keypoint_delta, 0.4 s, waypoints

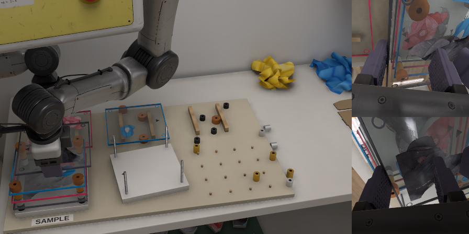R -267 695 780, -5 96 27, -16 -27 95, 57. L -285 695 886, 5 96 -27, 16 -27 -95, 57. Base. Camera 1628, 0 60 80, 100 0 0

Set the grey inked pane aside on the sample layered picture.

R488518474499499506501501497 L488518480498500503500498494 B500500500
